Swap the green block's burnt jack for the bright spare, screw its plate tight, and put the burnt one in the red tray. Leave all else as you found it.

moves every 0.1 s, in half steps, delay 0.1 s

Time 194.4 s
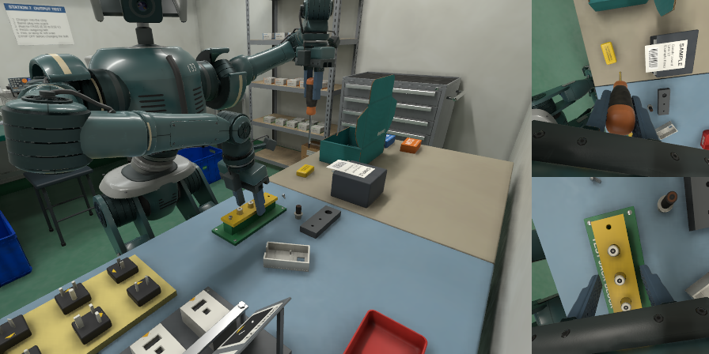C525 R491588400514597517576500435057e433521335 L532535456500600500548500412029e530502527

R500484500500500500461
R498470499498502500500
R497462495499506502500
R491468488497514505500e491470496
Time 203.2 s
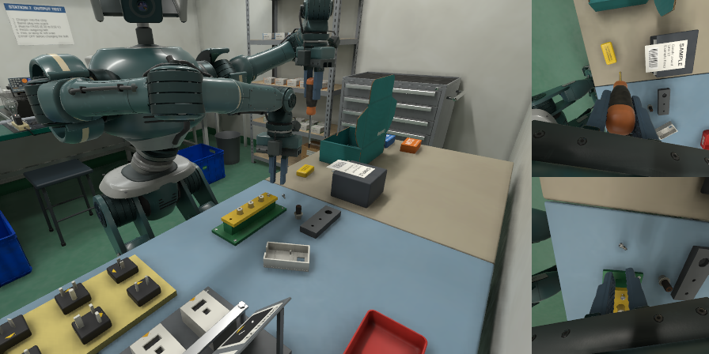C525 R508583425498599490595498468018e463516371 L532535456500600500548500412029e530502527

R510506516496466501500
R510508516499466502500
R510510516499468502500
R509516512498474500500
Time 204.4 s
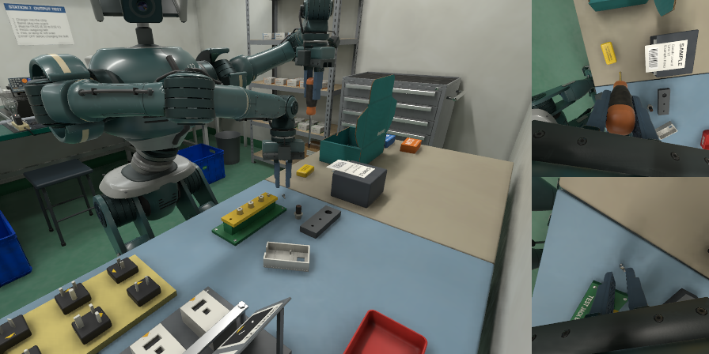C525 R511589430501599486600500505018e466519379 L532535456500600500548500412029e530502527

R501518504500482500500
R501522506500478500500
R501524504500484500500
R500524502500492500500
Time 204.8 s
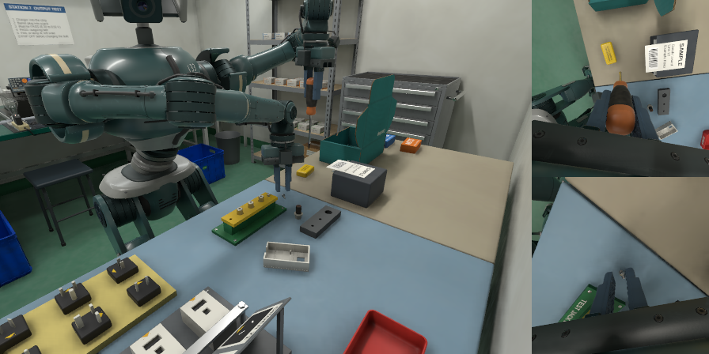C525 R512593431502599486598500517018e467521380 L532535456500600500548500412029e530502527

R500518500
R500510500
R500504500
hold
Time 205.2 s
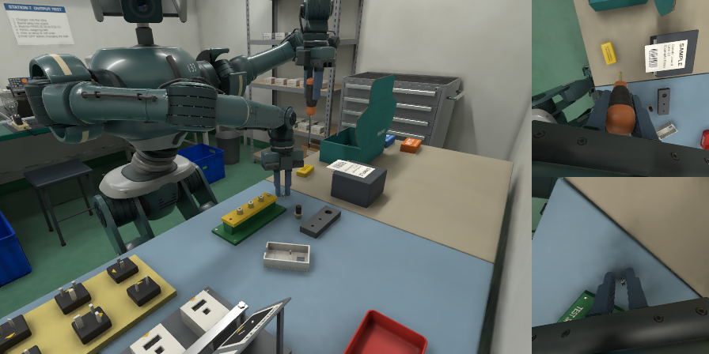C525 R512596431503599486598500521018e467523380 L532535456500600500548500412029e530502527

R500500500500500500483
hold
hold
hold
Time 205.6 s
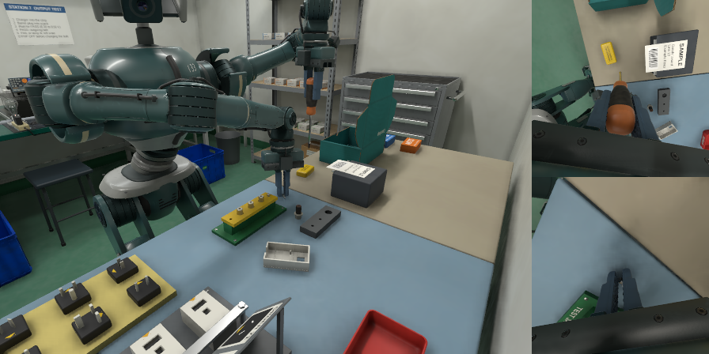C525 R512597431503599486598500521009e467523381 L532535456500600500548500412029e530502527

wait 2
R500492500
R500480500
R500462500
R500450500
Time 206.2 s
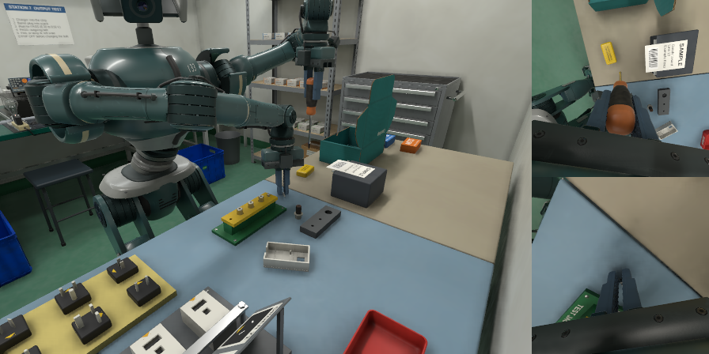C525 R512595431503599486598500521008e467522380 L532535456500600500548500412029e530502527

R500442500
R500438500
R502436500
R500438498
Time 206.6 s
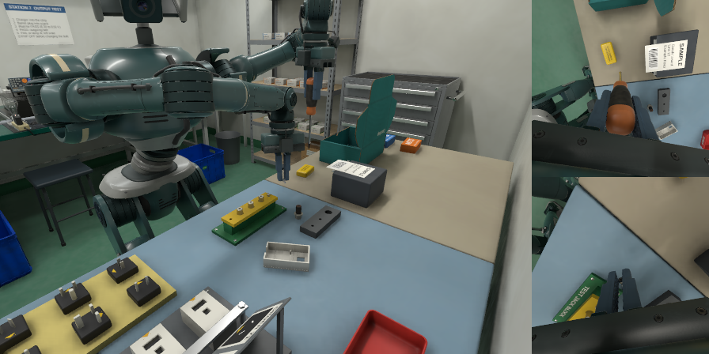C525 R512584431503599486598500521008e466516379 L532535456500600500548500412029e530502527

R497446495506502499500
R491458490512506497500
R485478479520510497500
R477496473526512498500
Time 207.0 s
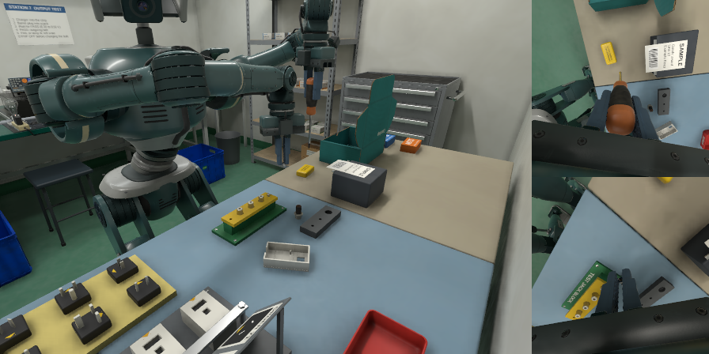C525 R511571430504599490598498519008e464510375 L532535456500600500548500412029e530502527

R474504469532514496500
R471506468533516494500
R471506466533516494500
R471506466534516496500
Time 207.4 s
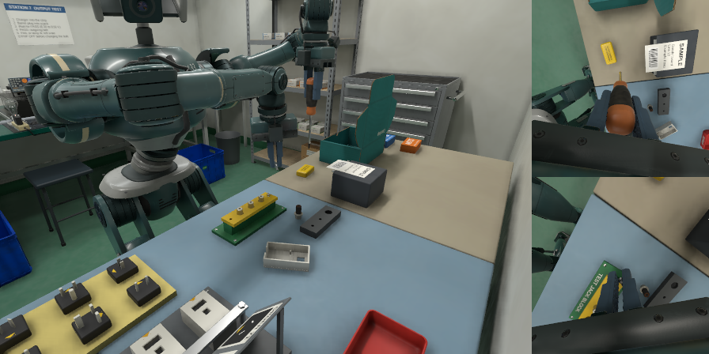C525 R505570424508599512599491508008e456515357 L532535456500600500548500412029e530502527

R473506465534516496500
R473506465534516496500
R473502465533516494500e423536437
R473502465533516494500
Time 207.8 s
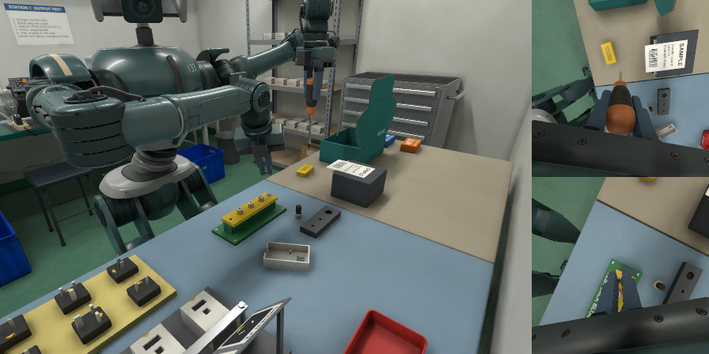C525 R499572416515592535599487493008e441524341 L532535456500600500548500412029e530502527

R473502465534514496500
R475502465534514496500
R475502465533516494500
R472502464533516494500
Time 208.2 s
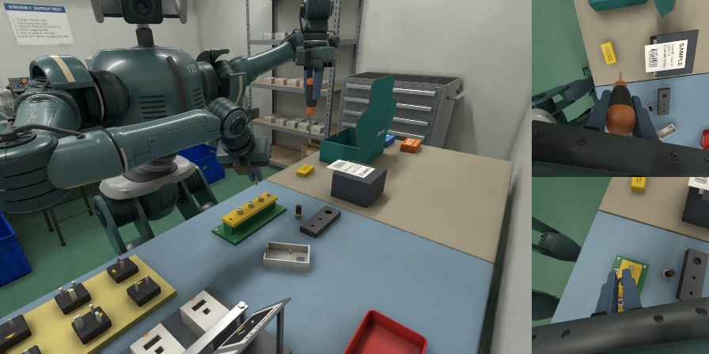C525 R494572408524580555597486478008e423533330 L532535456500600500548500412029e530502527

R474502463532516496500
R474500463534516496500
R474500463533516494500
R474500461533516494500
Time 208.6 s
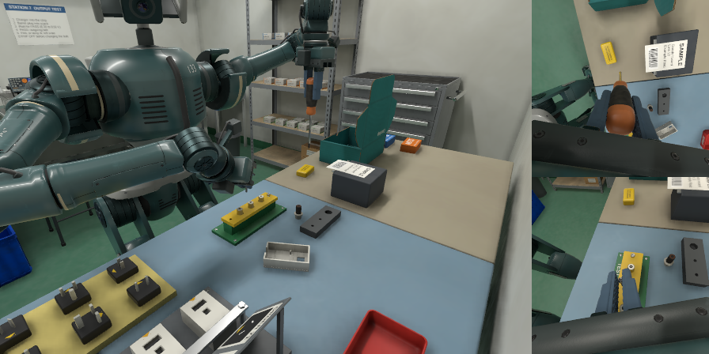C525 R488572400535563570592489463008e403542326 L532535456500600500548500412029e530502527

R476500461533516494500
R476502463533514494500
R477506466528512495500
R483514473522510497500
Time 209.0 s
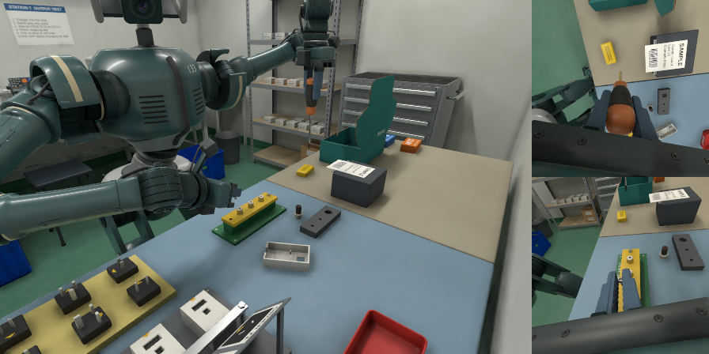C525 R482572392546542578587496451008e385549327 L532535456500600500548500412029e530502527

R490524486514506499500
R495532495
R500528498
R500518500500500500500
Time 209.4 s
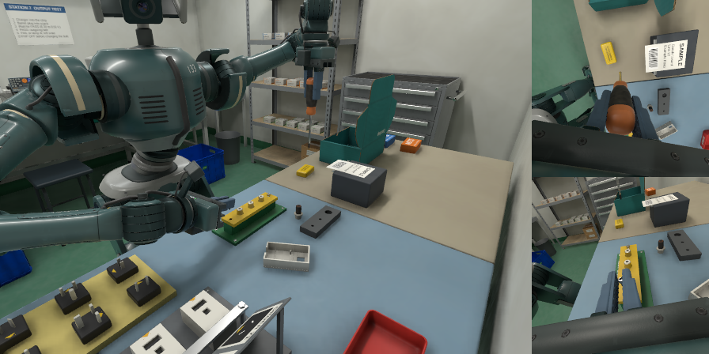C525 R480577388551532580584500446008e378553330 L532535456500600500548500412029e530502527

R500510502
hold
R500500500
hold
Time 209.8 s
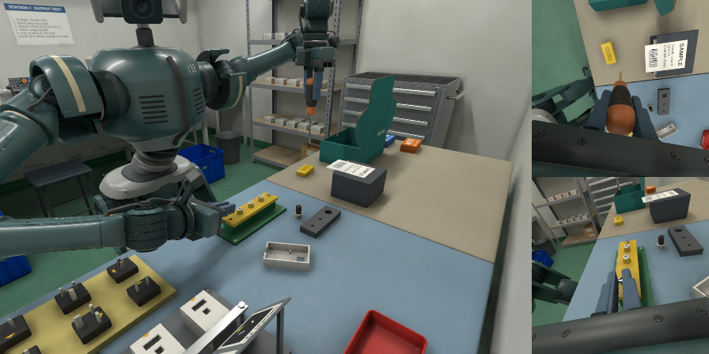C525 R480579388551532580584500446008e378554330 L532535456500600500548500412029e530502527

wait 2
R500502498
R500504498
R501506498
R501508498
R501508498
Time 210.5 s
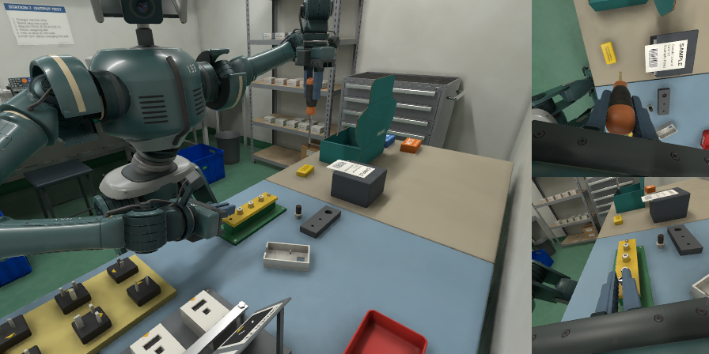C525 R480580387551532580584500446008e378554330 L532535456500600500548500412029e530502527

hold
R500502500
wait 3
R500502500
R500504500
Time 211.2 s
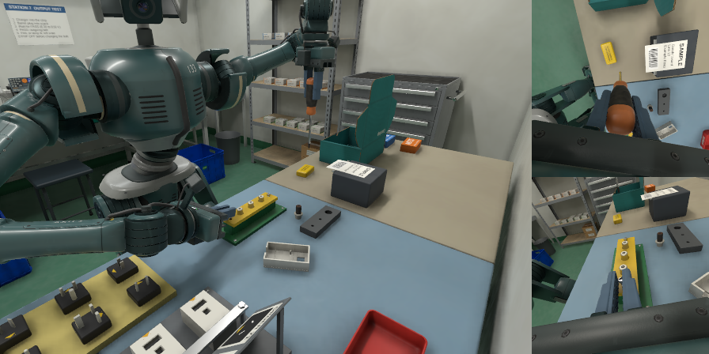C525 R480581387551532580584500446008e378555331 L532535456500600500548500412029e530502527

R500508500
R500510500
R500508500
R500504500
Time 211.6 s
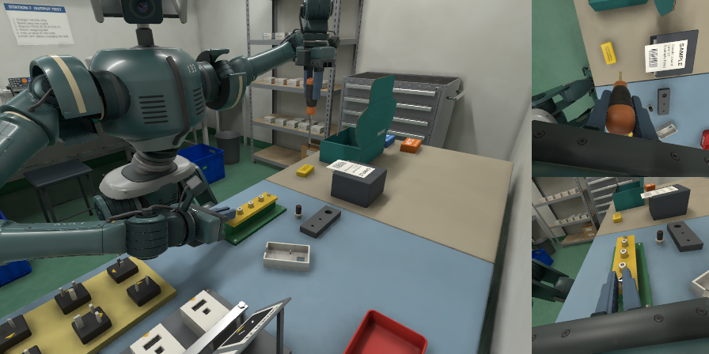C525 R480583387551532580584500446008e378555331 L532535456500600500548500412029e530502527

R500502500
hold
hold
R498500500
hold
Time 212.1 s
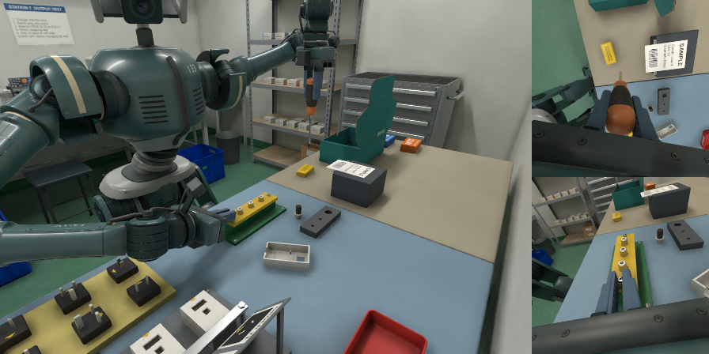C525 R480583387551532580584500446008e378556331 L532535456500600500548500412029e530502527

R498500500
hold
hold
R500502500
hold
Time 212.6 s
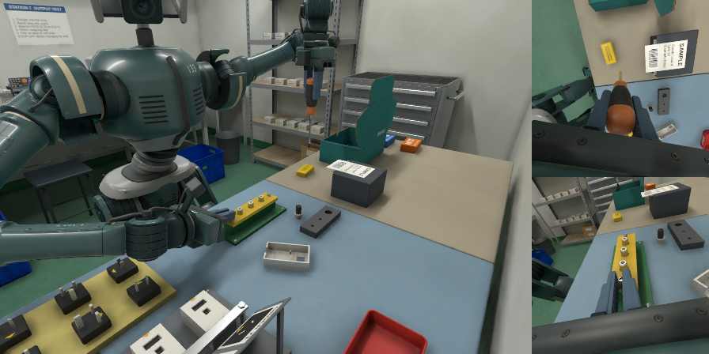C525 R480583387551532580584500446008e378556331 L532535456500600500548500412029e530502527

R502502500
R500500502500500500510
R499500502500500500508
hold
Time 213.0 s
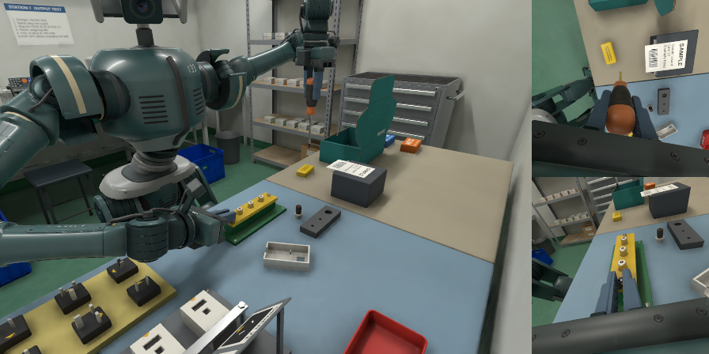C525 R480584387551532580584500446013e378556331 L532535456500600500548500412029e530502527

hold
hold
R499498496
R499496494
R496494491
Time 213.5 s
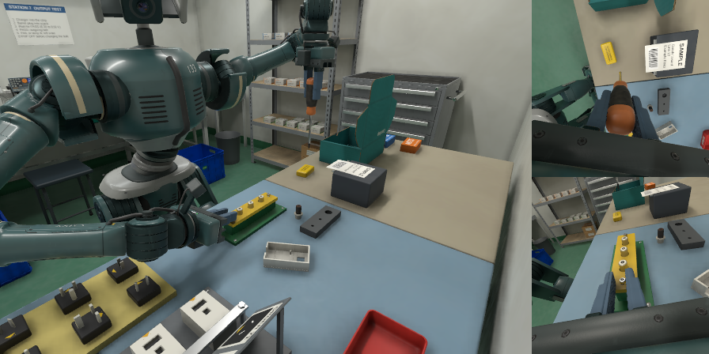C525 R480583387551532580584500446016e378556331 L532535456500600500548500412029e530502527

R492490485
R489482482
R487476481e484476496
R487472481
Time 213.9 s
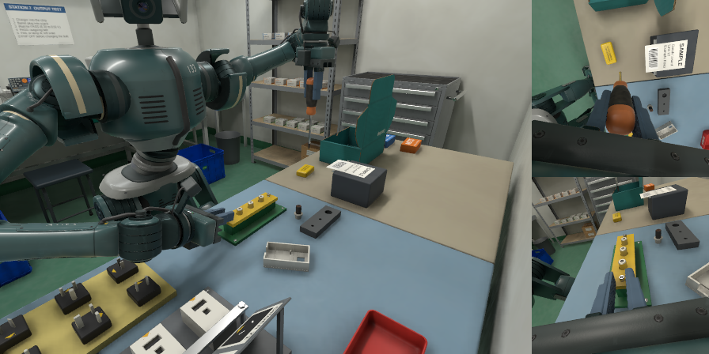C525 R479582385551532580584500446016e376554331 L532535456500600500548500412029e530502527

R489472482
R493478487
R496484493
R497492497
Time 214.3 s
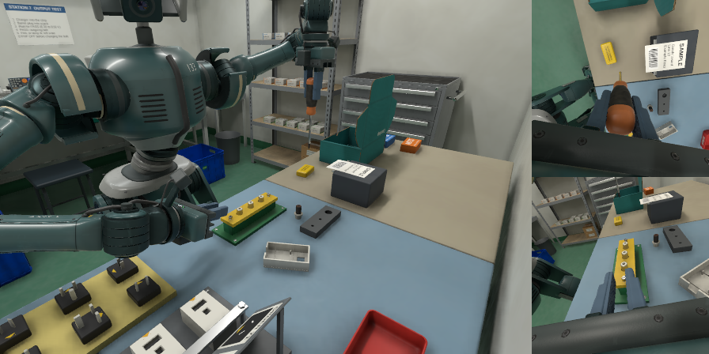C525 R476576381551532580584500446016e373550330 L532535456500600500548500412029e530502527

hold
R500500500
hold
R500500500500500500540
R500492500
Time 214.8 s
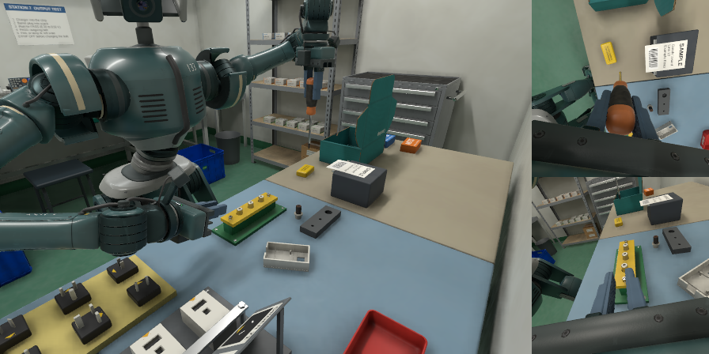C525 R476574380551532580584500446016e373549330 L532535456500600500548500412029e530502527

R500484500
R500480498501504506500
R499482494501510512500
R500490490500516518500
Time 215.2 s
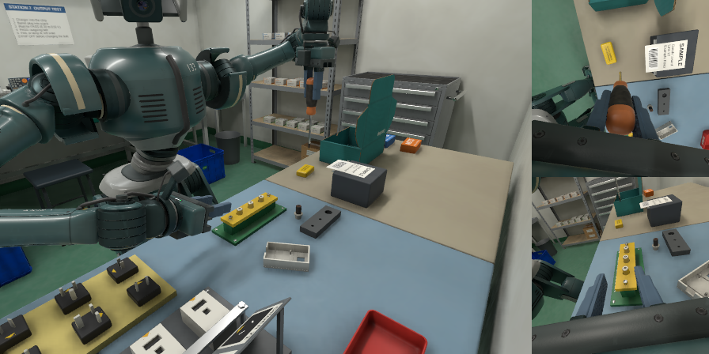C525 R476572380551532580584500446041e372548330 L532535456500600500548500412029e530502527

R498498490502520524500
R497504488500524527500
R497506486500524527500
R497506486501522529500
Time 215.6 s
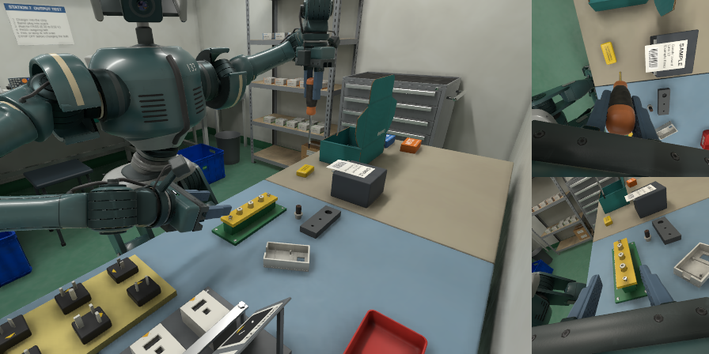C525 R475571378556541572573515434056e370543329 L532535456500600500548500412029e530502527

R495508487501522529500
R495508487501524529500
R495506487501524529500 L498500499
R495506489502522526500 L494500491
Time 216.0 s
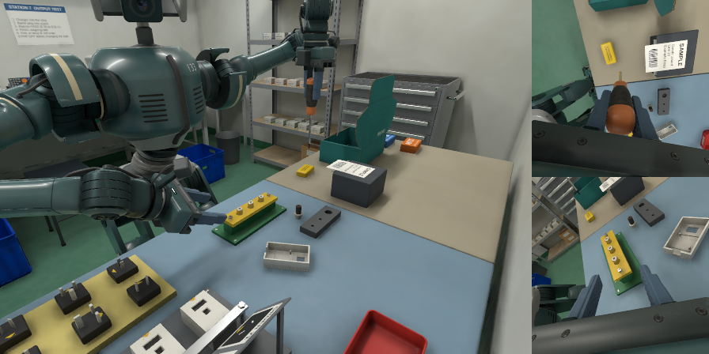C525 R474572375558552562556530423056e368538328 L532535456500600500548500412029e530502527

R495508489502522526500 L485500479
R493506487501522529500 L471500456
R493506487501522529500 L458500438e510456450
R493508487501524529500 L449504428e509450438
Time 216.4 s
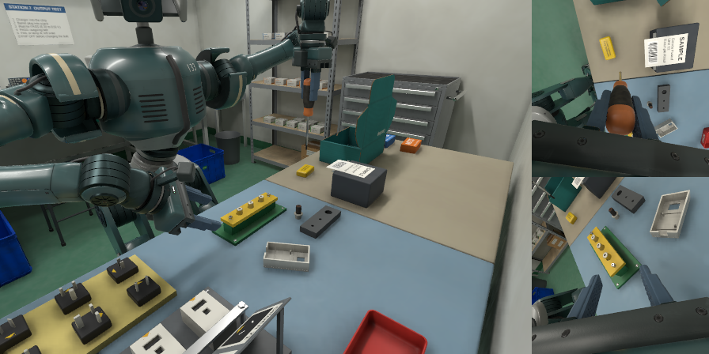C525 R473574373556563553535540415056e368535327 L529535451500600500548500412029e531499523

R493508487501524529500 L448506424e509454430
R493506489501524529500 L446512423e510458421
R493506489502522526500 L446516423e507462418
R493506487502522526500 L446522425e502468415
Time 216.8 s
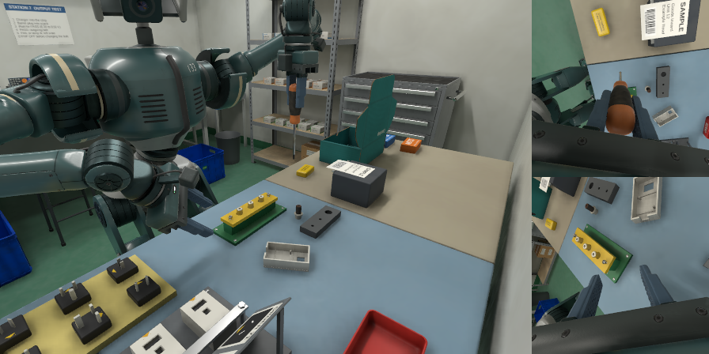C525 R471575370550574544510546412056e371533326 L517536435500600501548500412029e533488508

R491506488501524529500 L449528426
R491506490501522529500 L454532431
R493504489500520525500 L458532438
R494504491500516518500 L468526454
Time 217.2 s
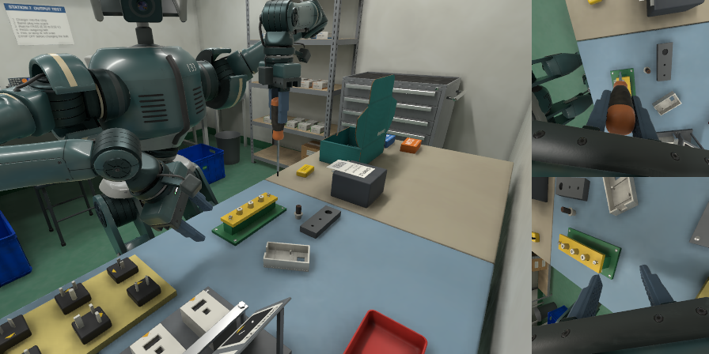C525 R470577367541583538486547413056e375531325 L506542419500600500548500412029e533483489

R495502497501510512500 L481516472
L493506487
R500500500 L499502496
R500500500500500500500e502492500
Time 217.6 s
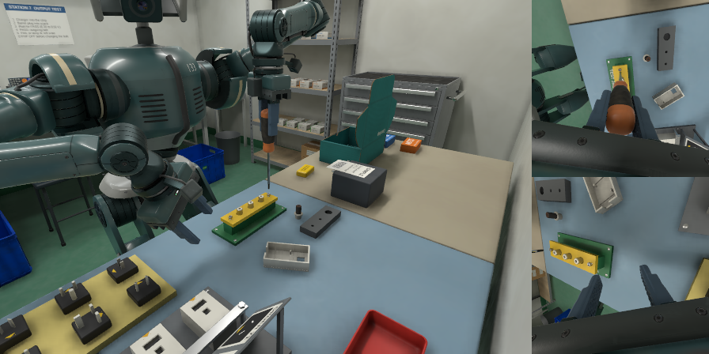C525 R469577366536587535474545415056e377531325 L501546412500600500548500412029e532482481

hold
hold
L501506504
L499512506
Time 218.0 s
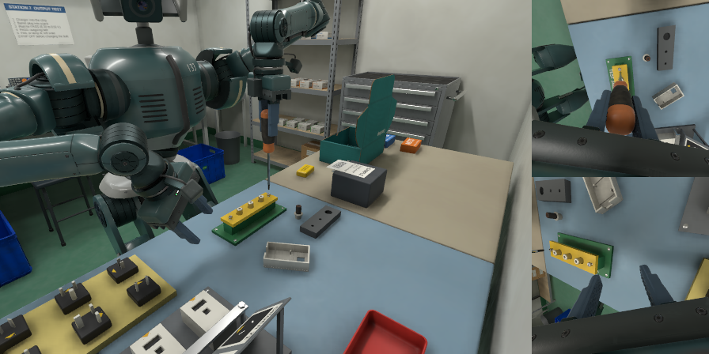C525 R469577366536587535474545415056e377530325 L501546412500600500548500412029e532482481

L499514504
L500512502
L500514500
L500514500
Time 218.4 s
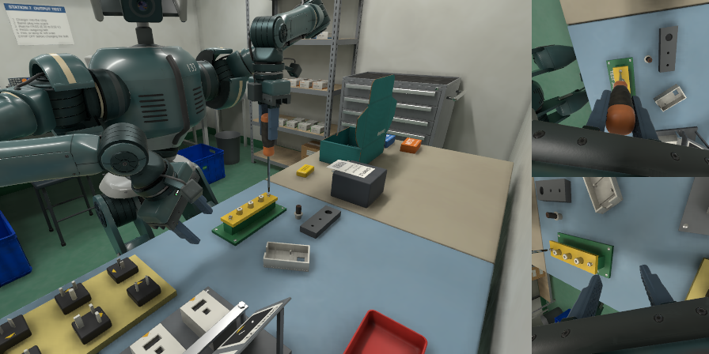C525 R469577366536587535474545415056e377530325 L501549413500600500548500412029e533483481

L500510500
hold
hold
L502506500502544500500
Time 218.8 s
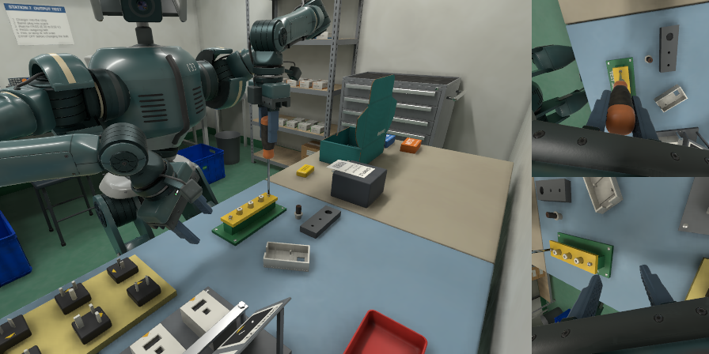C525 R469577366536587535474545415056e377530325 L501551413500600500547500412029e533484481

L500506500500588500500
L500504500500606500500e512522497
L500504502500610500500
L500504500500610500500
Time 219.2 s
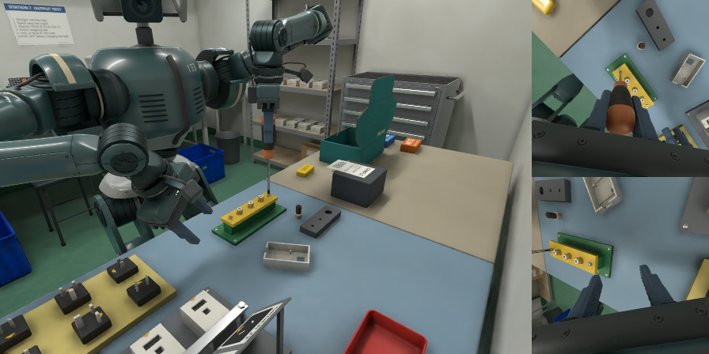C525 R469577366536587535474545415056e377530325 L501551413500600500487500401029e535487480

L500504500500610500500
L500504500500610500500e511522495
L500504502498610500500
L500504502498610500500
